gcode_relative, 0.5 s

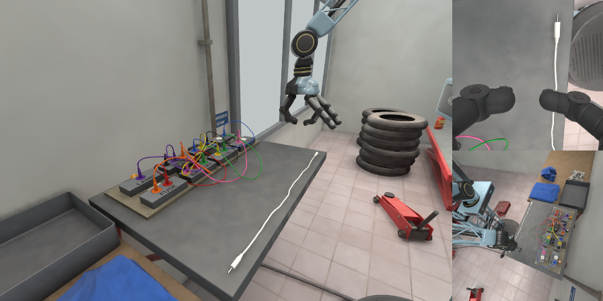R 484 -315 137, -5 3 -100, -95 31 5, 23, tips 0 -25 157, 30 124 157, 0 22 160, -30 125 157. Base. Camera 416 526 378, 39 -84 -39, -91 -40 -5

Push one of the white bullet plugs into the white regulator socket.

G91 G1 X-54.2 Y-18.1 Z-71.2 A0.9 B3.2 C4.9 S23.4
